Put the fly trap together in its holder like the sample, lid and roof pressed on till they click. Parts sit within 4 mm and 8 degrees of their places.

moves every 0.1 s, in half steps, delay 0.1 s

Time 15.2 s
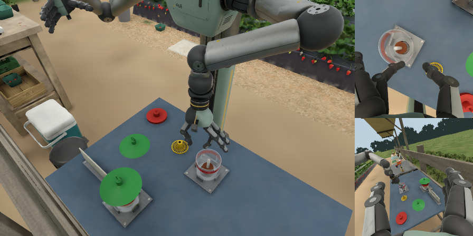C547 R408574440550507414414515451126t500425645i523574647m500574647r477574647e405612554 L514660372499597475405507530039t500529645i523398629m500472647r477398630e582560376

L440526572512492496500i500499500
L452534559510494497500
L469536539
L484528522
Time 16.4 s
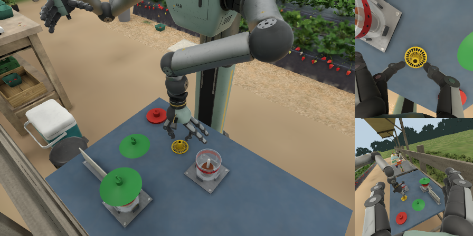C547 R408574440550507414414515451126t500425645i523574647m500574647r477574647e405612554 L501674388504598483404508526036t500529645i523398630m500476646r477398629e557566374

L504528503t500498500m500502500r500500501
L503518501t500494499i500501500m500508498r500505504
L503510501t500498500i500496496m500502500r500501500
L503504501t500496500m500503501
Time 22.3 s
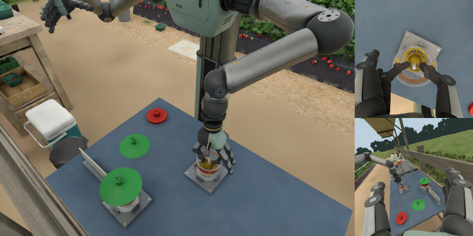C547 R408574440550507414414515451126t500425645i523574647m500574647r477574647e405613554 L526669358500599483407506536020t500521644i523421645m500484646r477421645e591564378

L498452505t500499500m500498500
L489452522500502500500t500504500i500489494m500494500r500490494
L476462540498506501500t500509500i500484490m500491500r500484490
L458480562497512504500t500512500i500483489m500488500r500483489
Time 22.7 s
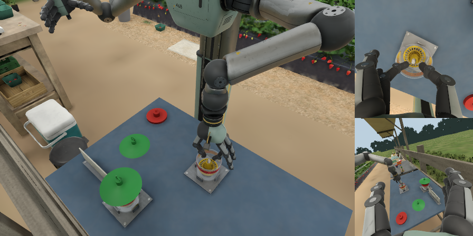C547 R408574440550507414414515451126t500425645i523574647m500574647r477574647e405613553 L525662359500599483407506536022t500520644i523419644m500481646r477419644e592561378

L445494581497518504500t500513500i500488491m500487500r500487491
L440502588497522504500t500510500i500491493r500491493e436492486
L441506590496526505500i500494495r500494495
L441508590497528506500
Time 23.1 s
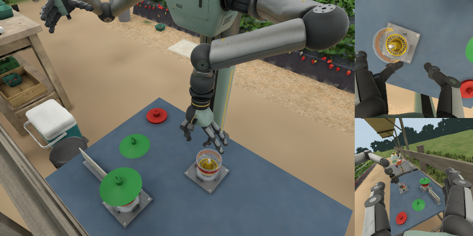C547 R408574440550507414414515451126t500425645i523574647m500574647r477574647e405613553 L514660375495598481412505547048t500533645i523402633m500467647r477402633e583559376

L441510590497528506500i500498498
L443512586497528506500r500498499
L442514587495528507500i500499499e411504499
L442514587497526506500
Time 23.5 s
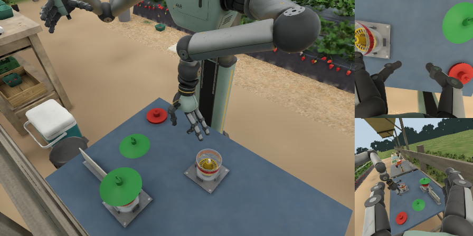C547 R408574440550507414414515451126t500425645i523574647m500574647r477574647e405613554 L501662394487597480424503565053t500536645i523398630m500465646r477398630e567561374

L443514586496526505500
L443516586497526506500
L443518586497522506500
L445518585497516504500
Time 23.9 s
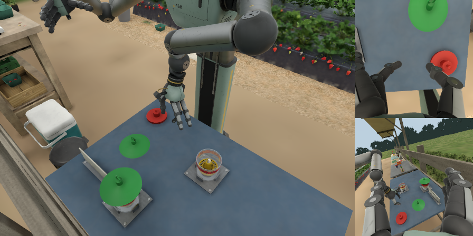C547 R408574440550507414414515451126t500425645i523574647m500574647r477574647e405613553 L488666413479596480438503578053t500536645i523398629m500465646r477397629e545563377

L448518581499512503500
L457518565
L470518547e442514531
L487510523
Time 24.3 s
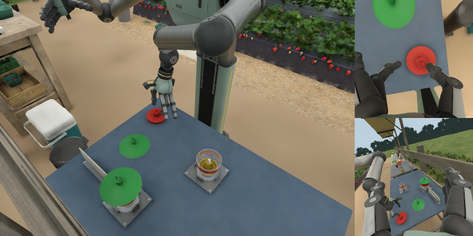C547 R408574440550507414414515451126t500425645i523574647m500574647r477574647e405613553 L476670430476595481445503584053t500536645i523398629m500465646r477397629e523568385

L499502507
hold
hold
hold
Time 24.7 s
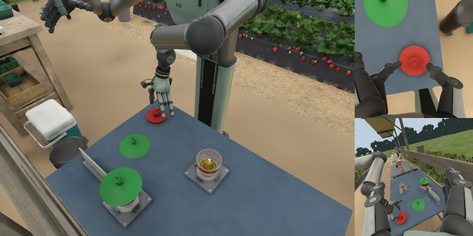C547 R408574440550507414414515451126t500425645i523574647m500574647r477574647e406612554 L474671433476595481445502584053t500536645i523398629m500465646r477397629e519569387

hold
hold
L504500498
hold
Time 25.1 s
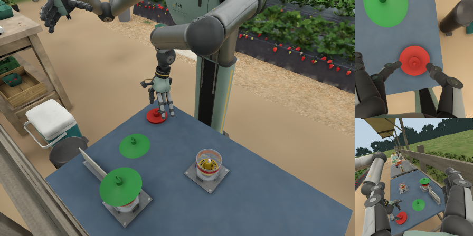C547 R408574440550507414414515451126t500425645i523574647m500574647r477574647e405612554 L474671433476595481445502584053t500536645i523398629m500465646r477397629e519569387

hold
hold
hold
L504514503t500498500m500503500
L505530506t500494500i500503503m500510499r500503503
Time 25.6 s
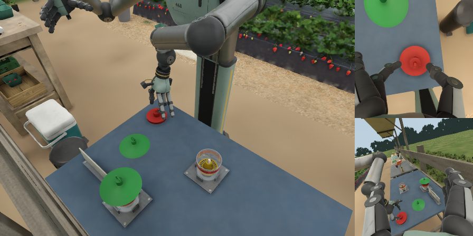C547 R408574440550507414414515451126t500425645i523574647m500574647r477574647e405612554 L474672433475595481445502584053t500536645i523398629m500465646r477397629e519569387

L505538504t500497500i500499500m500503500r500501500
L504536503t500496500m500504500
L503530501t500496499i500501500m500505499
L501520502t500499500i500500499m500501500r500497497
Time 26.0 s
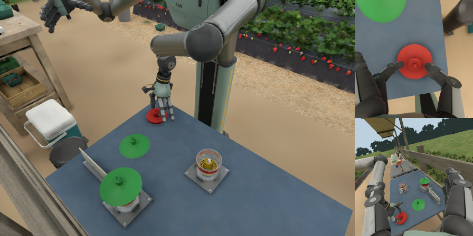C547 R408574440550507414414515451126t500425645i523574647m500574647r477574647e405612554 L475679433476595481445502584044t500533645i523397629m500471646r477400632e519575388

L503510501t500497500i500499499m500503500
Lt500496501m500503501
L503500501
Lt500496500m500504500
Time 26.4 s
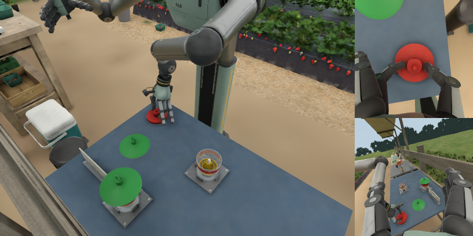C547 R408574440550507414414515451126t500425645i523574647m500574647r477574647e405612554 L474682434475595481445502584038t500530645i523401632m500474646r477401633e519577388

Lt500495500m500505500
Lt500495500m500505500
Lt500495500m500505500
Lt500497499m500504499
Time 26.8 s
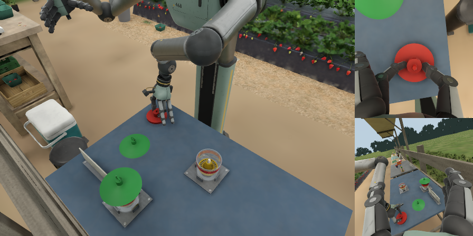C547 R408574440550507414414515451126t500425645i523574647m500574647r477574647e405612554 L474682434475595481445502584029t500525645i523400632m500478647r477401632e519577388

Lt500492497i500500499m500513495r500499499
Lt500486495i500503503m500522491r500502502
Lt500484494i500506505m500524490r500505504
Li500506505m500524490r500506504
L504496498i500506505r500506504
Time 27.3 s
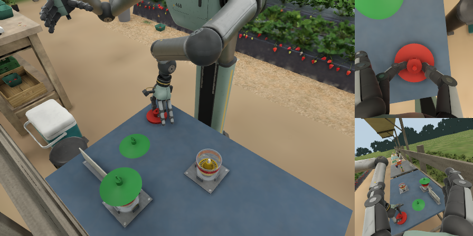C547 R408574440550507414414515451126t500425645i523574647m500574647r477574647e405612554 L474682434475595481445502584026t500524644i523404635m500480646r477405636e519577388

L509482491i500505504r500506504
L517464480r500507504
L532456458500498500500
L544454438500492500500i500501501r500506503
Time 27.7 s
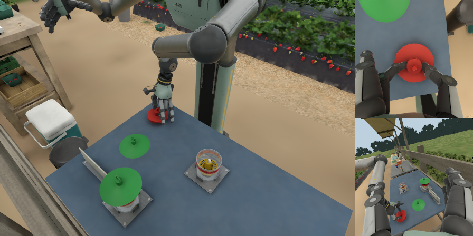C547 R408574440550507414414515451126t500425645i523574647m500574647r477574647e405612554 L476677430475595481445502584026t500523644i523410640m500480646r477413641e521574386

L553456429500486500500r500506503
L557460423500480500500
L557464423500478500500r500505502e592464472
L555466424500476500500
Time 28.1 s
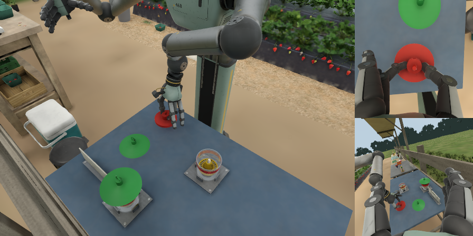C547 R408574440550507414414515451126t500425645i523574647m500574647r477574647e405612554 L488669414478595479435502576026t500523644i523412641m500480646r477419644e540566378

L556466421500474500500
L558468420499472498500
L559470422499472498500
L559472422498472501500
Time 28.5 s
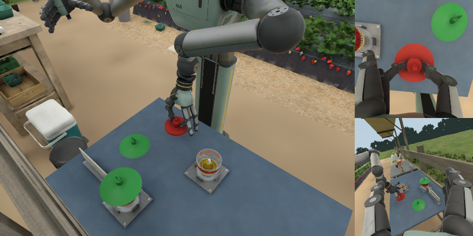C547 R408574440550507414414515451126t500425645i523574647m500574647r477574647e405613553 L500662397483595475422502562026t500523644i523412641m500480646r477422645e561560374

L556474421498474501500e585488507
L558476420499476498500e578490511
L558478420500476500500e575500515
L558482420500478500500e575504517
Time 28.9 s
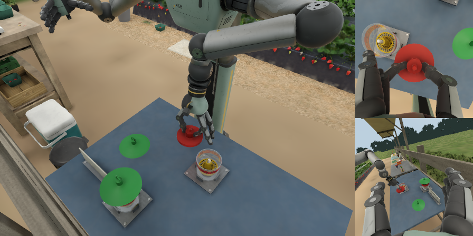C547 R408574440550507414414515451126t500425645i523574647m500574647r477574647e405613554 L512656379488595472411502546026t500523644i523412641m500480646r477422645e581558376

L558488420500484500500e567506519
L554496427500490500500
L545506443
L531514461497498499500
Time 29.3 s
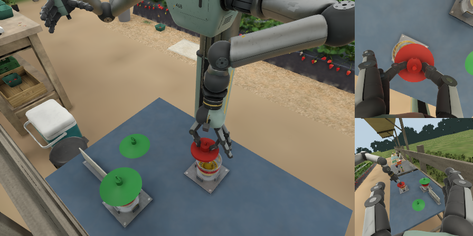C547 R408574440550507414414515451126t500425645i523574647m500574647r477574647e405613553 L523655362491595471407502536026t500523644i523412641m500480646r477422645e598560380

L517510480
hold
L499498503
hold
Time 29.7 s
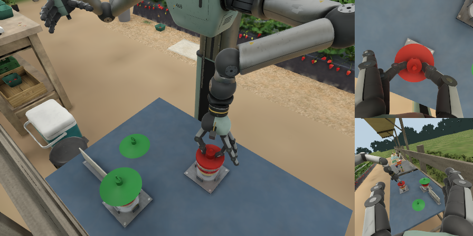C547 R408574440550507414414515451126t500425645i523574647m500574647r477574647e405613553 L526657358491595470407503535026t500523644i523412641m500480646r477422645e602562382

hold
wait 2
L500498504
hold
hold
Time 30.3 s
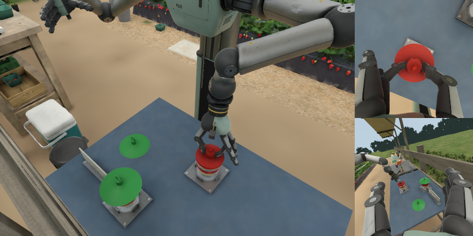C547 R408574440550507414414515451126t500425645i523574647m500574647r477574647e405613553 L526657358491595470406503535026t500523644i523412641m500480646r477422645e601562382

hold
L501500502
L501506502
L503510501
L502510499
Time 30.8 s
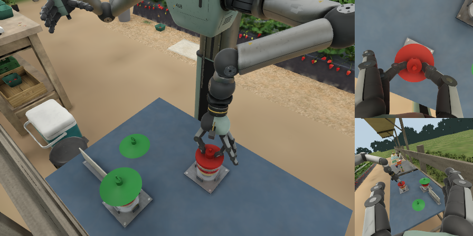C547 R408574440550507414414515451126t500425645i523574647m500574647r477574647e405613553 L526658359491595470406503535026t500523644i523412641m500480646r477422645e601562382

L500508500
L501508502
L502510504
L502510504
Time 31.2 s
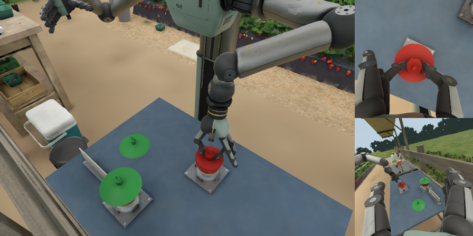C547 R408574440550507414414515451126t500425645i523574647m500574647r477574647e405613553 L526660358491595470406503535026t500523644i523412641m500480646r477422645e601563381

L501508502
L501508502
L501512502
L503516501
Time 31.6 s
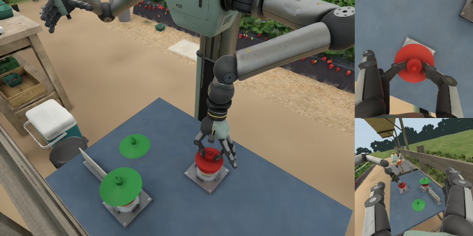C547 R408574440550507414414514451126t500425645i523574647m500574647r477574647e405613553 L526662358491595470406503535025t500523644i523412641m500480646r477422645e600563381

L503520501
L503522501
L505526502
L505530502
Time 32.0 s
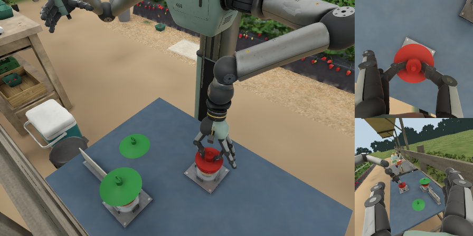C547 R408574441550507414414514451126t500425645i523574647m500574647r477574647e405612553 L526662358491595469406502535025t500522643i523412641m500479645r477422645e600564381

L504500498502500499500
hold
L502504499
hold
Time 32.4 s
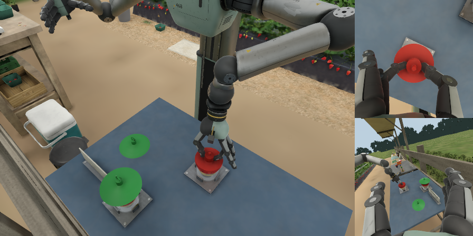C547 R408575440550507414414515451126t500425645i523574647m500574647r477574647e405613553 L525662358491595470406502535025t500522644i523412641m500479645r477422645e600564381

hold
hold
L506502503502500499500t500490497m500516495
Lt500498499i500499500m500504499
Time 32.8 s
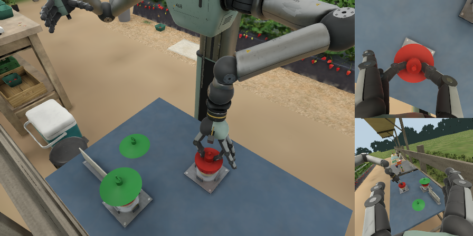C547 R408574440550507414414515451126t500425645i523574647m500574647r477574647e405613553 L525662358491595469406502535025t500522644i523412641m500479645r477422645e600564381

Lt500501500m500499500
hold
L504500503m500499500
Lt500501500i500501501m500499500
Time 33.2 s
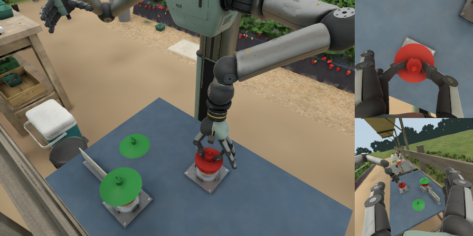C547 R408574440550507414414515451126t500425645i523574647m500574647r477574647e405613553 L526662358491595470406502535029t500524644i523412641m500478646r477422645e600564381

Lt500503500i500502502m500496500
Lt500504500i500501501
Lm500498500
L501496502t500503500i500499499
